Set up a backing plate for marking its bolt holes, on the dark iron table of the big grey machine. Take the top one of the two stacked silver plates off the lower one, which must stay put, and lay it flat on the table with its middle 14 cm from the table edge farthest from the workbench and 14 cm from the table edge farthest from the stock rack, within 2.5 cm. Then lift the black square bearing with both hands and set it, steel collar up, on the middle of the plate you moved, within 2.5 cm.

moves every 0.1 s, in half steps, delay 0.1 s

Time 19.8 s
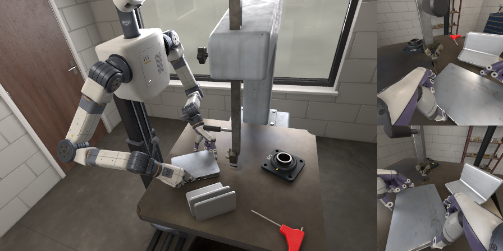C536 R475673400523584550589502455064t506493623i511599624m506544570r490541562l478540556e364634412 L499674427476584451409498542061t501502623i510397623m506456567r490460559l479460554e492652543

R506476517 L483470485m500500497r500499498
R508482517 L485476485
hold
R508496519 Lm500499499r500499499l500499499
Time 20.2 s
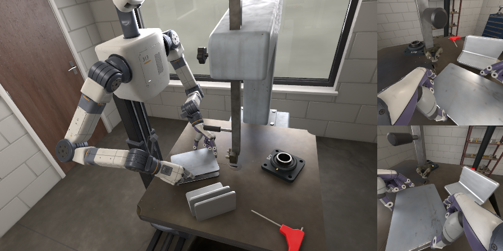C536 R475670400523584550589502455064t506493623i511599624m506544570r490541562l478540556e363633412 L499671427476584451409498542061t501502623i510397623m506456563r490459557l478459552e492652542

hold
hold
R513496534503492497500 L486490503494502501500r499499499
R521496551503490497500 L492490522494498501500
R530496575504486499500 L498492549496496501500e499496551
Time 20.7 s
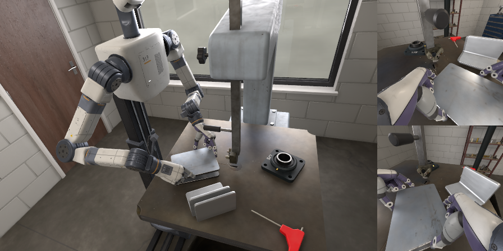C536 R475670401523584550590502456064t506493622i511599624m506544570r490541562l478540556e363633412 L499670429476584451409498541061t501502622i510397623m506455563r490458556l478458551e492652543

R536496591504484499500 L502492567497494503500e498492568
R541496606504482499500 L507492582495492503500e495488583
R544496611503482497500 L509492588495490503500e491486592
R545496615504482499500 L509494592494490501500e490478596
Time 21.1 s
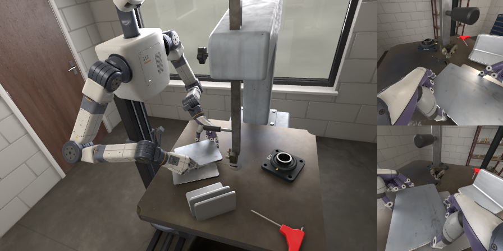C536 R481670415520584551592502462064t506493622i511599624m506544570r490541562l478540556e367637414 L503670444479584449406498535061t501502622i510397623m506455563r490458556l478458551e491650556

R545498613504482499500 L509494590496490501500e490470596
R543498616504480499500 L511496590496490501500e490464596
R543500616504480499500 L511498592496490501500
R543500616504480499500 L513500591494490501500
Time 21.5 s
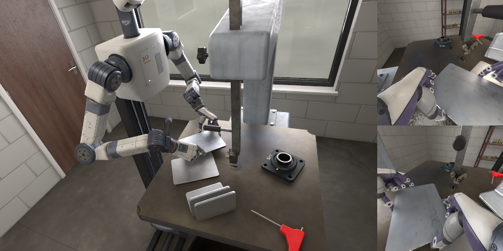C536 R488670432515584553595502470064t505493622i511600624m506544570r490541562l478540556e375644420 L507670463484584448403498526061t501502622i510397623m506455563r490458556l478458551e490644575

R543504616504482499500e559534547 L513502589494490501500
R539508606503482497500e553530546 L510506578494492501500
R532510593504484499500 L505508562496494501500
R523512571 L500510539496496501500
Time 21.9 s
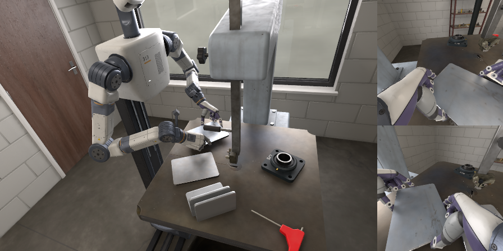C536 R495672450511584553598502478064t505492622i511599624m506544570r490541562l478540556e384650428 L511672482489584447402498518061t501502622i510397623m506455563r490458556l478458551e488633594

R515514552506490499500 L496510519
R509518535 L494512499
R505516525 L492512490
L491508486
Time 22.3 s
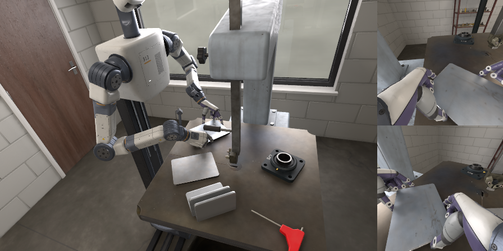C536 R497675455509584554598502481064t505492622i511599624m506544570r490541562l478540556e388651431 L513675488490584446401498516062t501502623i510397623m506455563r490458556l478458551e486628601

Lt513482503i505525504m500500501r500499500
Lt513488503i505519504m500500502r500500501l501501501
Lt512491503i504516504m500501504r500500503l501501502
Lm500501504r500501504l501501503
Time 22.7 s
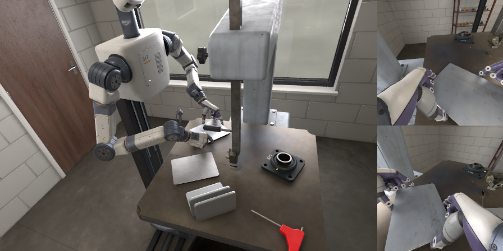C536 R497676455509584554598502481064t506492622i511599624m506544570r490541562l478540556e388651431 L513675488489584447401497517062t502503623i510396623m506455564r490458557l478459552e487627601

Rt504507502i502494502 Lt506495502i502509503m500500501r500500501l500500501
Rt499500500i500499500 Lt500499500i500501500m500499497r500500498l500500499
R499502515t500499500i500501500 L490506492t500501500i500499500r500500498
R492502500 L497506507i500501500r500500498l500499499e496490509
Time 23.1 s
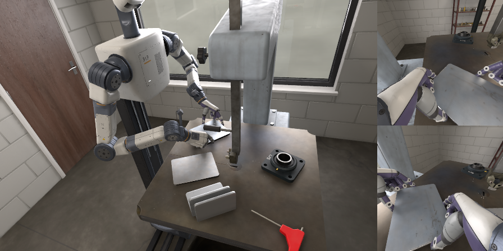C536 R498676456509583555598502481068t503490622i510603623m506544570r490541562l478540556e388652431 L513675488488584446402497517064t500503622i510393622m506455565r490458558l478459553e487627601

R486500481 L505504523r500499499l500499499e501474522
R483494467 L509500535e506462529
R487480466i500497501 L511482534i500502501
R492460473t504503501i502499501m500500502r500500502l500500501 L510460527
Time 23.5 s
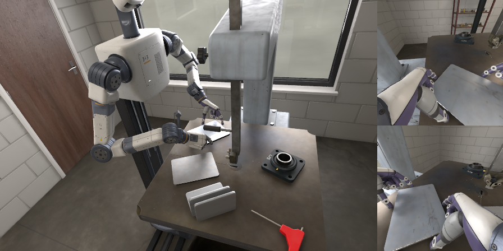C536 R495675452508583556598502483066t506491622i511601624m506544570r490541562l478540556e386650428 L513675492488583445402498517065t503505623i510395622m506455563r490457557l478458552e488623604

R499456484t506503501i503499501m500500503l501499502 L505454515t504499500i502502501m500501503r500501502l501501502
R500470492t507503501i503498501m500500504r500499503l501499503 Lt508500501i503504502m500501507r500500504l500501502
Rt505502501i502498501r500500502 L498492502t509501501i503505502m500502507r500501504l501502506
Rt503501501r500500502l500500502 Lt508501501i503504502m500500506l500501504
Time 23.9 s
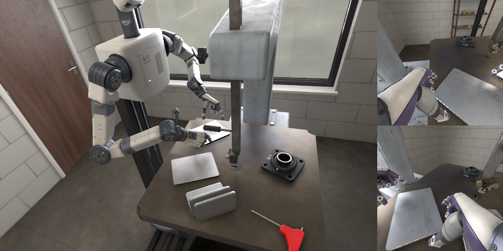C536 R495669449508583556599501483062t512494624i514599625m506544573r490540564l479539558e387650424 L514669495489583445402498517062t508504623i513397624m506456568r490458559l478459553e490617608

Ri501499500 Li502503501m500500504r500500502l500500503
Rt502506500i501495500 L503498497t503500501m500499503r500500502l500500502
R500500500t501505500 L511494485502502500500m500500502
R500496500t501504500i500495500 L522490469504506499500t501500500r500500502
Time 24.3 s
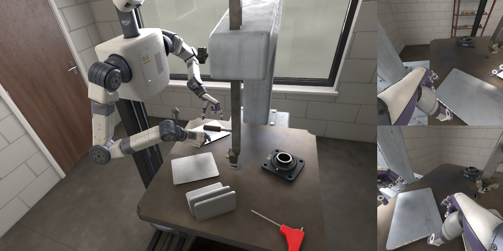C536 R495669449508583556599502483057t515498624i515595625m506544574r490541566l479539559e387650424 L514668494489583445402498517061t514505624i515401625m506456573r490458562l478460558e491617608

R500494500t500505500i500495500 L535484445506512499500r500500502l501500501
R500492500t500508501i500492501 L546480429508516498500
R500490500t500504500i500497500 L558476416507520496500e573540421
R500490500t500507500i500492500l500500499 L561474411509520496500r500501501l500501501e577534412
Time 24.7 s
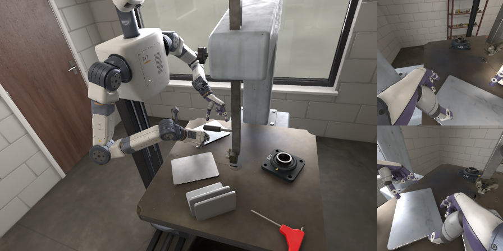C536 R494667450508583556599502483046t515505625i515588626m506544574r490541566l479539559e387650424 L521665484485585450403498525061t514505624i515401625m506457574r490458564l479460559e497623600

R500490500t500498500i500502500l501500500 L564476409509522496500
R498490500498498500500t500498500 L564476407509522496500r500501501
R498492500l500500501 L566480406507522496500
R498492500 L566482406507522494500
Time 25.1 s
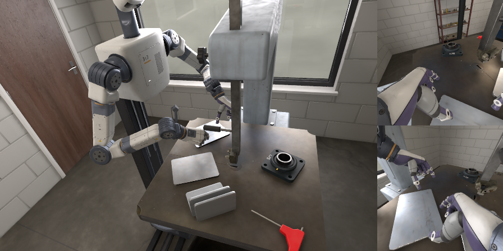C536 R494665450508583555599502484046t515505625i515589626m506544574r490541566l479539559e387650424 L533661467481588457408499539061t514505624i515401625m506457574r490459565l478461560e512629583

R500494500 L566486408505522495500
R500494500 L567486410505522495500
R500494500 L569490412505522495500e555478411
R498494500 L569492410505524493500
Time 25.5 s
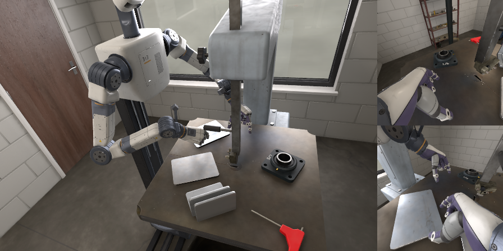C536 R494664450508583555599502484047t515504625i515589626m506544574r490541566l478539560e388650423 L546659450478591464415500552061t514505624i515401625m506457574r490460566l478461560e523629564

L571494409503524493500
R500498500 L569496410503522495500
R500498500 L571500411501522496500
R500498500502502500500 L572504413501522494500
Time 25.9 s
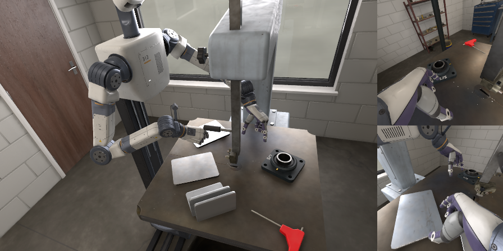C536 R494664450508583555599502484047t515504625i515589626m506544574r490541566l478539560e388650423 L559658433475592470424500565061t514505624i515401625m506457574r490460566l478461560e532624546

L565506423499520494500
L554506435499518496500
R498500502 L541506452499512496500
L530506469499508496500
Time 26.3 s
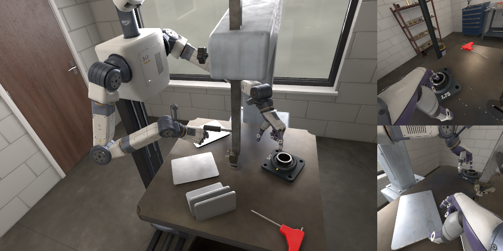C536 R494663450508583556599502483047t515504625i515589626m506544574r490541566l478539560e388650424 L571659418474593474434502575061t514505624i515401625m506457574r490460566l478461560e535617528

L515504485
hold
L502500500500500500500
hold
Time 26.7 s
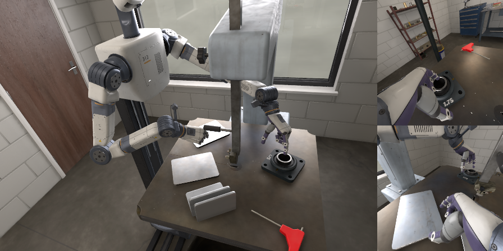C536 R494663450508583556599502483047t515504625i515589626m506544574r490541566l478539560e387650424 L573659415474593474436503576061t514505624i515401625m506457574r490460566l478461560e535615521

hold
hold
R500500498 L501518506
R498502498 L502536510
L502546512498500502500
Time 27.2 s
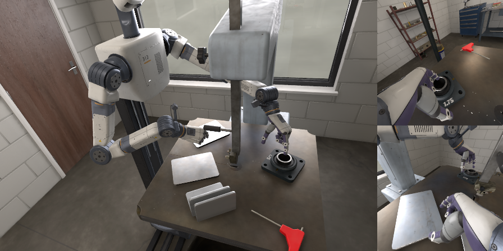C536 R494663450508583556599502483047t515504625i515589626m506544574r490541566l478539560e387650424 L574660415474593474436503577061t514505624i515401625m506457574r490460566l478461560e535615521

L501540504
L500534500
L498528500
L497516513500498500500
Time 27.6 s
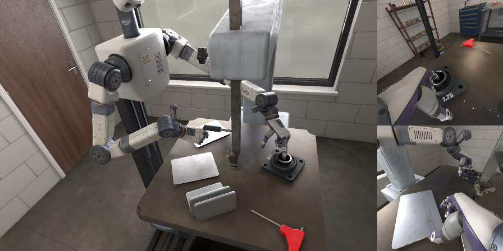C536 R494664450508583556599502483047t515504625i515589626m506544574r490541566l478539560e387650424 L574668417473593474436503577061t514505624i515401625m506457574r490460566l478461560e533618521

L492506528e506508538
L488500550500496500500
L483500563500496500500
L480504578502494500500i498505501
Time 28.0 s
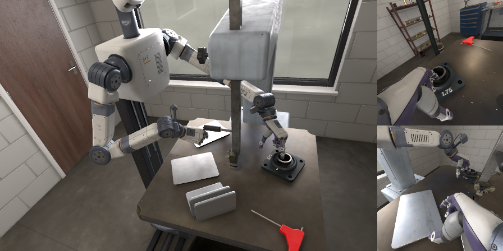C536 R494664450508583556599502483047t515504625i515589626m506544574r490541566l478539560e387650424 L572669420474593473435504576063t514505624i517397624m506457574r490460566l478461560e534620526

L476506589502492502500i497511503
L471506594502492502500i497515504
L469506595500492502500i496518505
L464506591500492502500i496520505
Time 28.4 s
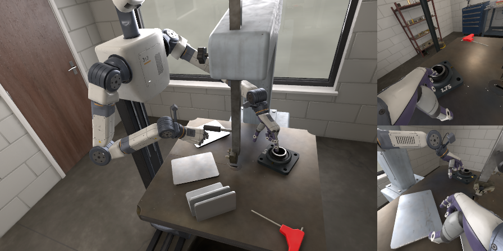C536 R494664449508583556599502483047t515504625i515589626m506544574r490541566l478539560e387650423 L568669434475593473433504574066t515505624i518391622m506457574r490460566l478461560e533623543

L463508586502492502500i496519504
L461508584502492502500i496519503
L460510580503494503500i497513502
L456510581503494503500
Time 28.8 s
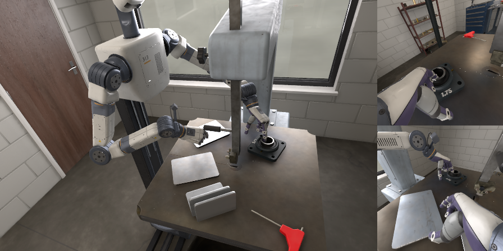C536 R494664450508583556599502483047t515504625i515589626m506544574r490541566l478539560e387650423 L562669449477593471429505570060t515505624i515404626m506457574r490460566l478461560e529624559

L455510579503494503500
L456510573503494503500i499509501e475486573
L460510564i499508501
L469510547503496503500
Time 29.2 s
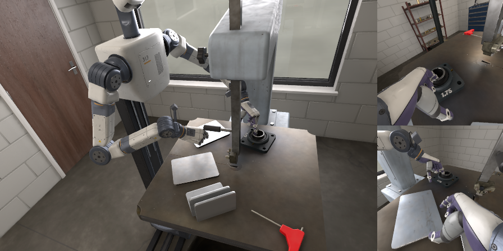C536 R494664450508583556599502483047t515504625i515589626m506544574r490541566l478539560e387650423 L554669462478593470427505568060t515505624i514405626m506457574r490460566l478461560e524623574

L478510533i499506501
L488510519i500506501
Li500506501
Li500506501
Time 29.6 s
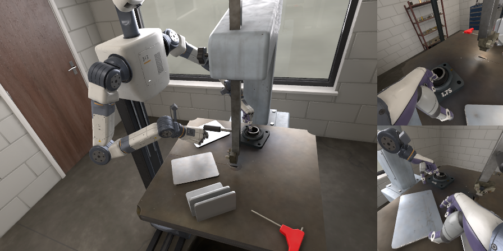C536 R494664450508583556599502483047t515504625i515589626m506544574r490541566l478539560e387650424 L550669468478593470426504567060t515505624i514404626m506457574r490460566l478461560e522621580

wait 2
Li499506501
L498506502
L507494492
L514478481
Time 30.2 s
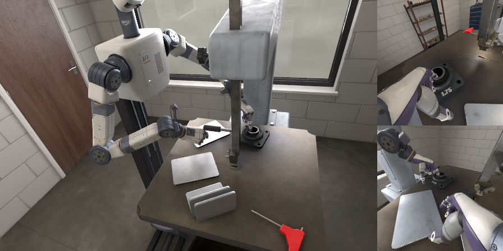C536 R494664450508583556599502483047t515504625i515589626m506544574r490541566l478539560e387650424 L550669469478593470426504567061t515505624i515402625m506457574r490460566l478461560e522621580

L512462481
R502500500t500501500i500499500 L510452488t500494500i500504499
R513500503500506498500t500505500i500496500l501500499 L506462499498496500500i501500499
R530498508501512494500t500501500i500499500l501500500 L513476505497492503500t500494500i501500499
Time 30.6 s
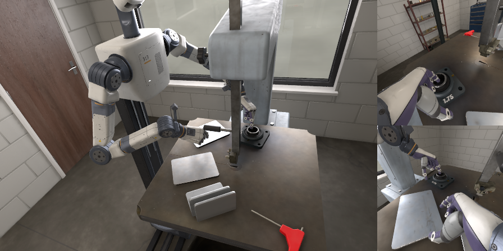C536 R494664450508583556598502483047t515505625i515589626m506544574r490541566l478539560e387650424 L552662466477593470425503566054t515502624i514410626m506457574r490460566l478461560e524620577

R553498511500522492500t500507500i500494500l500500499 L521488510493488506500t500494500i501502500
R574498511500530490500t500499500i500502500l500500501e546520554 L529490512491484508500i500504500
R592498509500536492500t500506500i500495500m500500499r500500499l500500499e562520534 L534492513490482510500t501487500i501513500m500500498r500500498l501499498
R603496505501538494500t500496500i500503500m500500501r500499500l501500500e576516510 L534492515488480513500t500495500i500503500m500500501r500500501l501500500
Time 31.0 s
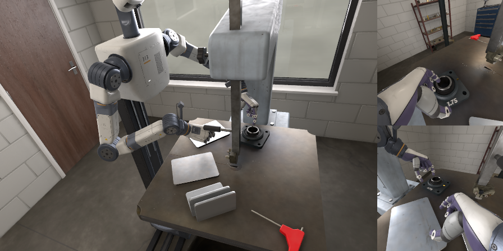C536 R505663452521582554595497468041t515509625i515586626m506544574r490541566l479539560e392653431 L556659467476590464420503560046t515495624i515412626m506457574r490460566l478461560e524619579

R610494499502540498500i500502499e593512495 L534496513488478513500t500501500i500498500m500500501r500500501
R611494495502540500500m500500501r500500501e602506491 L532502514488478513500l500500501
R612494490505540503500e611500485 L530508514490480510500
R611494485507540505500e616492477 L528510515490480510500
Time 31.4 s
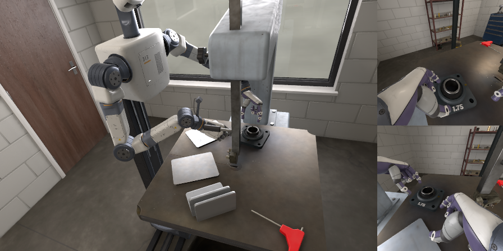C536 R526662451535581548583496445045t515506625i515588625m506544574r490540566l479539559e409655431 L562658470475585454412500548044t515494624i515413626m506457574r490460566l479461560e523619581

R601494483507536505500e609486473 L521512512492482510500
R586494482507530505500e596480471 L516512509492484510500
R564496484505522505500e573480470 L512510508495490507500
R543496489505516505500e553480472 L507508505497494505500
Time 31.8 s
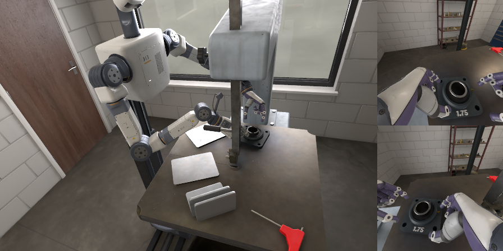C536 R545661448542580543569502428045t515505625i515588625m506544574r490540566l479539559e429653427 L566660472475581447408496538045t515494624i515413626m506457575r490460566l479461560e521621582

R522498495e529488482 L504502501498496500500
hold
hold
hold
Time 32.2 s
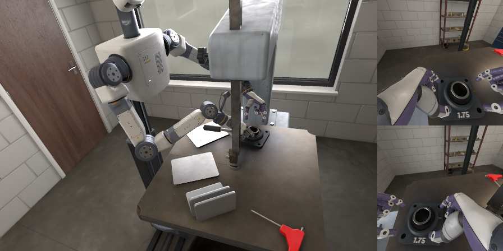C536 R549661447543580542565505425045t515505625i515588625m506544574r490540566l479539559e437650423 L567661472475580445407496536045t515494624i515413626m506457575r490460566l479461560e520621582

R503524497500498500500e499494474 L503524497502504500500i500499500
R507548496500496500500e500486451 L507546494504508499500
R510560498e504486450 L504558489504508499500
R513550505e506492478 L499550484
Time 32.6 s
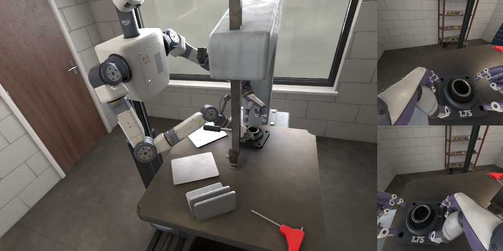C536 R550666447542580542567504426045t515505625i515588625m506544574r490540566l479539559e437649419 L568666471474581447408495539045t515495624i515412626m506457575r490460566l479461560e520622581

R518532517e513498505 L491534475
R526514525e523498520 L486514470
R529506533e530498526 L480506463
R535506538e533496532 L477508458
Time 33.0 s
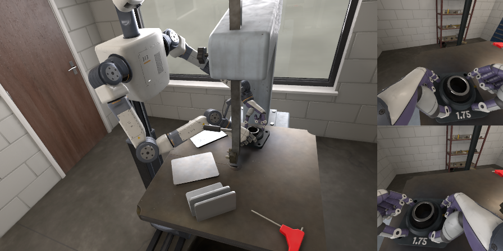C536 R554672449543580542567504426047t514504625i515589625m506544574r490540566l479539559e439648417 L566671467474581448408496540046t515495624i515411626m506457575r490460566l479461560e520626577

R538508545t503502500i501498501e536496535 L474508452
R543510550t505506501i502489502 L471510449t504493501i502508501
R533510540t506512501i503480502m500500498r500500498l500500499 L476510456t506488501i503515502m500500498r500500498l500500498
Rt507516502i504475503m500500497r500500497l500500498 L486510472t507484501i504520503m500500497r500500497
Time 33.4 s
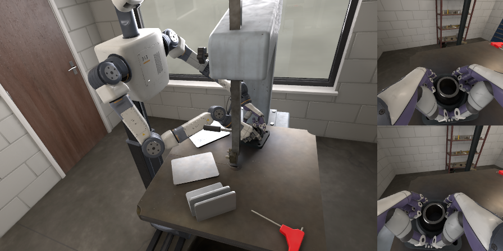C536 R559672455543581541566504425063t507495623i511602622m506544574r490540566l479539559e445647423 L562671461475582448408497539060t507502623i511398623m506457574r490460566l479461560e519630572

Rt509518502i505474503m500500497 L487510478498502502500t508482501i504522503m500500497l500500497
R515510523t509520502i505473503m500500497r500500497l500500498 Lt509481501i505524503m500500497r500500497
Rt509521502i505472503m500500497l500501498
Rt509522502i505471503r500501498 Lt510480501i505527503m500500498r500499498l500499498
